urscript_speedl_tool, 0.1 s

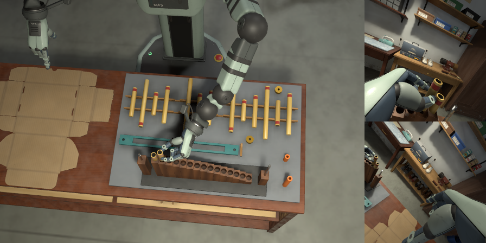R -432 1130 619, 0 100 0, -10 0 -100, 60, tips 13 -11 103, 13 88 104, 5 37 63, -9 34 56. L -133 1401 387, -93 27 -24, -25 -1 97, 5, tips 13 -28 104, 13 -53 105, 6 -38 53, -9 -36 47. Base. Camera 1664, -5 94 33, 100 5 0

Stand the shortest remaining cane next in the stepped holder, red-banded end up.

speedl(in_tool([0.000, 0.000, 0.000, 0.00, 0.00, 0.00]), a=5) # right
rq_move(65) # right
set_thumb([0.000, 0.000, 0.000]) # right
set_index([0.000, 0.000, 0.000]) # right
set_middle([0.000, 0.000, 0.000]) # right
set_ring([0.000, 0.000, 0.000]) # right
speedl(in_tool([-0.022, 0.001, 0.009, 0.00, 0.00, 0.00]), a=5) # left
rq_move(255) # left
set_thumb([0.000, 0.000, 0.000]) # left
set_index([0.000, 0.000, 0.000]) # left
set_middle([0.000, 0.000, 0.000]) # left
set_ring([0.000, 0.000, 0.000]) # left
set_base([0.000, 0.000, 0.00])
